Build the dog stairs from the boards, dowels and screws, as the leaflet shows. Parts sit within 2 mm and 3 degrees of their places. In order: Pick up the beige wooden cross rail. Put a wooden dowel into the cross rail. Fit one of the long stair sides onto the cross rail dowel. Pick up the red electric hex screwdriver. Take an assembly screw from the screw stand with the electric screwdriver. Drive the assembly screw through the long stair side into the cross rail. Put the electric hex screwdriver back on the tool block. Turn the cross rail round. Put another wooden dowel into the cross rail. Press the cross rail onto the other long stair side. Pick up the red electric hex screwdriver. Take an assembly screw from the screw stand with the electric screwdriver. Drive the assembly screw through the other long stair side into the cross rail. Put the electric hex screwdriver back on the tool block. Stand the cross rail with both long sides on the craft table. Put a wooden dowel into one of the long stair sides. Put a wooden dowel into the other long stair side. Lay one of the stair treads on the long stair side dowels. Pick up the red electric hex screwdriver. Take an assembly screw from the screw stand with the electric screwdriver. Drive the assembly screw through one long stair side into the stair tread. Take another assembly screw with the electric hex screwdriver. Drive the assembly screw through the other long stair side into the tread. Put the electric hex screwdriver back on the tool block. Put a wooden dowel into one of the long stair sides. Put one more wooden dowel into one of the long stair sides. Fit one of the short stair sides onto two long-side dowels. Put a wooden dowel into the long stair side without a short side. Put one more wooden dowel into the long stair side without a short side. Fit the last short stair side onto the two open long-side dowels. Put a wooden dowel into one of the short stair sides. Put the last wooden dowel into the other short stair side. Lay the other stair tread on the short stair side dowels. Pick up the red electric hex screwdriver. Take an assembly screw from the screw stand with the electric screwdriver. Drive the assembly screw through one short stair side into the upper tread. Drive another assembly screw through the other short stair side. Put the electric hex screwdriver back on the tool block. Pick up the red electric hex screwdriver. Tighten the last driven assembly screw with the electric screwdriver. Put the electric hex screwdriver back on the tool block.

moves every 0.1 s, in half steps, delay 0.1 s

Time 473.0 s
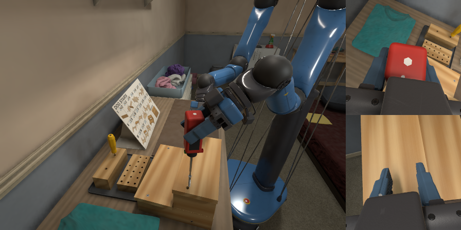C531 R527611392482569430403500525041e592566492 L508566338423563494492500600046e604569390

R501500502
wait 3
R502498499 L503496501
L504496498
hold
hold
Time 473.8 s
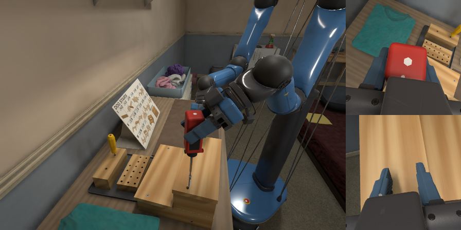C531 R527612392482569430403500525041e592566492 L508566338423563494492500600046e604569390

L501496502
hold
R501508502 L499498507
R502524504497504499500 L494504514497500499500
R503534505 L493510517
R503532505500504500500 L496514511
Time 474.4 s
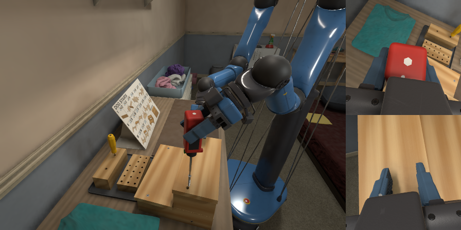C531 R527615392481569430404501526041e592567492 L507567340423564493492501600046e604570391

R500524504500502500500 L500516504
R501522502 L501516502
R500516500 L503524501
L502530499
L499536498
